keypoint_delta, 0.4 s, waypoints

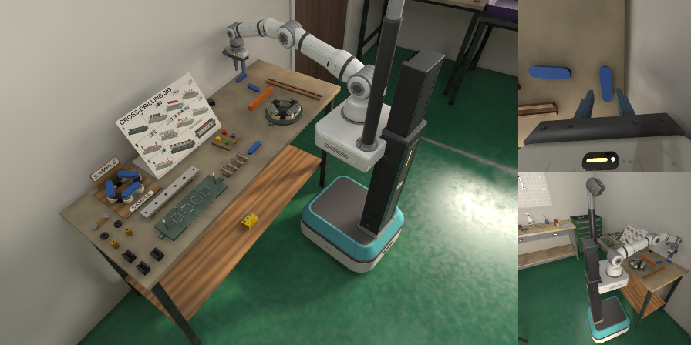R -195 1072 1732, 0 100 0, -80 0 60, 39. Base. Camera 1136, -6 75 66, 100 8 0

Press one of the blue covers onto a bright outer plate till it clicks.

R500504501499500500499500500 B500500500
